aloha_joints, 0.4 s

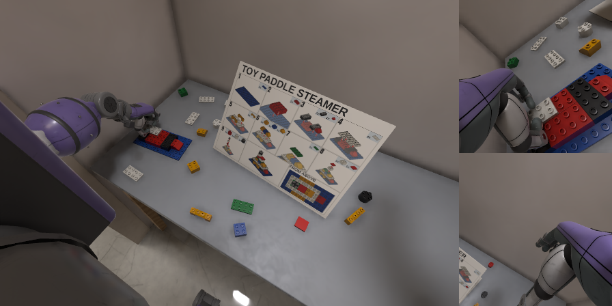R joints 131 44 -62 95 -100 107 -133, 494 -192 600, 0 0 -100, 100 0 0, 96, tips 15 -12 123, 21 106 124, 4 106 125, -13 107 122. L joints 18 54 -2 69 70 -39 -21, 429 539 30, 0 0 -100, -100 -6 0, 10, tips 18 -29 106, 18 -64 107, 6 -45 65, -10 -42 57. Torso joints 475. Base. Head 30 55. Camera 127 36 613, 50 29 -82, 50 -87 0
[0.313, 0.947, -0.028, 1.202, 1.223, -0.674, -0.360, 0.10, 0.018, -0.029, 0.106, 0.018, -0.064, 0.107, 0.006, -0.045, 0.065, -0.010, -0.042, 0.057, 2.294, 0.764, -1.079, 1.664, -1.753, 1.875, -2.320, 1.00, 0.015, -0.012, 0.123, 0.021, 0.106, 0.124, 0.004, 0.106, 0.125, -0.013, 0.107, 0.122, 0.475, 0.000, 0.000, 0.000, 0.524, 0.959]

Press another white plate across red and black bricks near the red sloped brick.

[-0.023, 1.028, 0.146, 1.460, 1.232, -0.628, -0.243, 0.21, 0.017, -0.022, 0.106, 0.017, -0.071, 0.107, 0.006, -0.044, 0.072, -0.010, -0.040, 0.064, 2.292, 0.765, -1.079, 1.666, -1.753, 1.874, -2.320, 1.00, 0.015, -0.012, 0.123, 0.021, 0.106, 0.124, 0.004, 0.106, 0.125, -0.013, 0.107, 0.122, 0.475, 0.000, 0.000, 0.000, 0.524, 0.959]
